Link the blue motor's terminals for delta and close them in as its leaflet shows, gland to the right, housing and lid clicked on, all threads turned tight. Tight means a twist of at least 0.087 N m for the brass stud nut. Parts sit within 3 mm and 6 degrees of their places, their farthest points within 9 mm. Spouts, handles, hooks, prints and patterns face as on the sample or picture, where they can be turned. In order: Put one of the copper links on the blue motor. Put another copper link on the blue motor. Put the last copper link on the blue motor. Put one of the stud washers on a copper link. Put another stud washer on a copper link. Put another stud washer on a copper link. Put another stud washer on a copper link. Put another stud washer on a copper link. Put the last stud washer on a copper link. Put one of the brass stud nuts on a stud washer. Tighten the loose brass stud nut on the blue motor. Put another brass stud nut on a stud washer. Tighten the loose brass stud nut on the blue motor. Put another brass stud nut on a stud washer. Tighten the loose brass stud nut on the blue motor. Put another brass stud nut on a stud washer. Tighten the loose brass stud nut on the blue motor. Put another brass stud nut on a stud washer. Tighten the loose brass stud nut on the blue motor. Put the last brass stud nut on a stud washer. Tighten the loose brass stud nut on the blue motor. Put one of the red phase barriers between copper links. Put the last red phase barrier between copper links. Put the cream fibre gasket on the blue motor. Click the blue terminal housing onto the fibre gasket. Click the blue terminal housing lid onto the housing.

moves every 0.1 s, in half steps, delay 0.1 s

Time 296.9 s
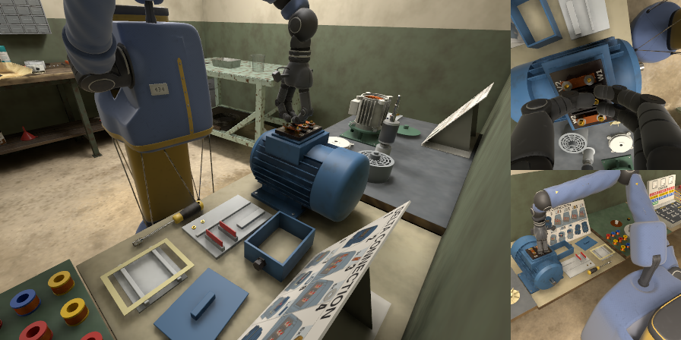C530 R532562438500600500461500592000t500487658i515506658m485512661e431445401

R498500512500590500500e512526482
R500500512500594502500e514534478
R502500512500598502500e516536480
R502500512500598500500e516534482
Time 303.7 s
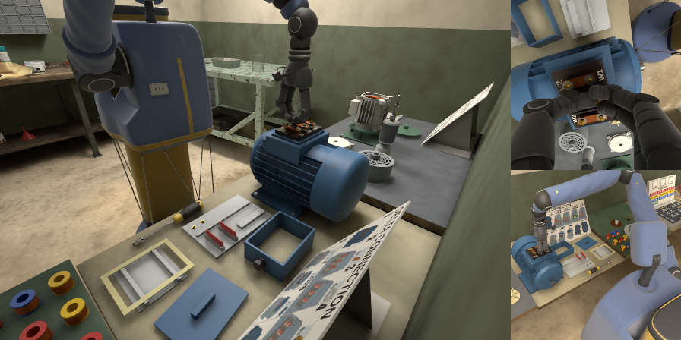C530 R532561438501600500467501594000t500488659i515499656m485513662e431445400

R498504512500566502500e510512496
R498504512500552502500e508514494
R498504510500544500500
R500504510500544500500
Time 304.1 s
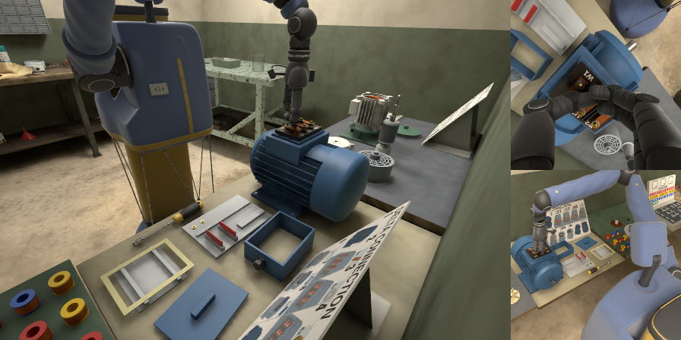C530 R532561438500600500505500600000t500488659i515499656m485513662e431446399

R500504510500544502500
R500504510500544502500
R500504510500544500500
R502504510500544500500e510514492
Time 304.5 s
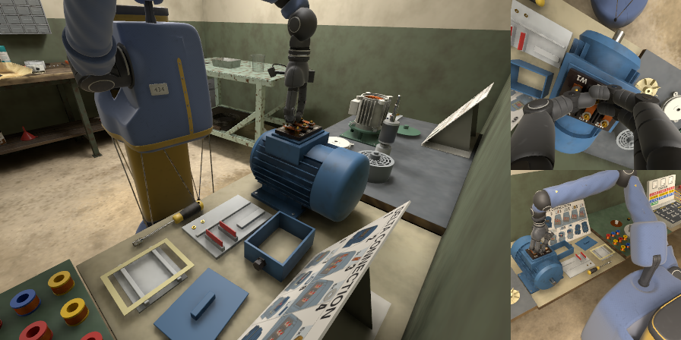C530 R532561439500600500537500593000t500488659i515499656m485513662e433450397

R502504510500544502500
R502504510500544502500e510512498
R502504510500544500500e502494510
R502504510500544500500e502490512
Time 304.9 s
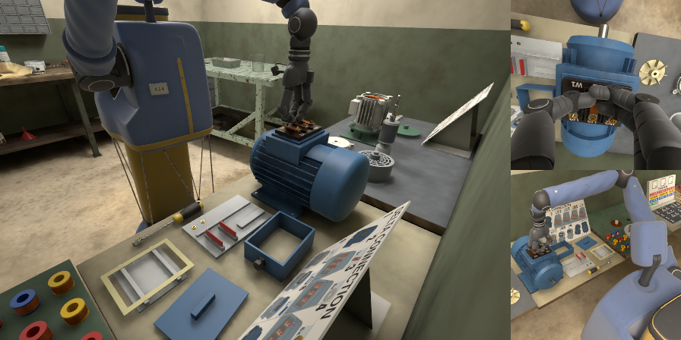C530 R532561440500600500568500573000t500488659i515499656m485513662e433450397

R504504510500544500500e508504502
R504504508500546500500
R504504508500546500500
R504504508500542502500
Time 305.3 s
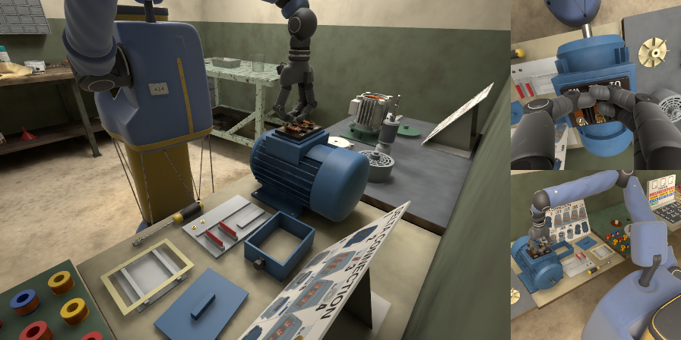C530 R532561440501600500586500551000t500488659i515499656m485513662e434451397

R500498502500488500500t500523484m500474482
hold
hold
hold
